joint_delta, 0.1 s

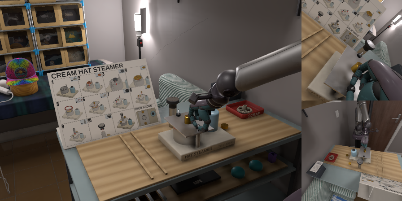R joints -49 4 -28 118 -35 27 55, 479 124 109, 4 -1 -100, 99 -10 4, 6, tips 18 30 107, 19 57 109, 6 45 63, -10 42 56, -22 42 51. Torso joints 593. Base. Camera -161 690 586, 79 -47 -40, -52 -85 -2

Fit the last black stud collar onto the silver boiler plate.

R500507499506492489512494t500502498i501494497m500500500r500500500l501499501 B500500500
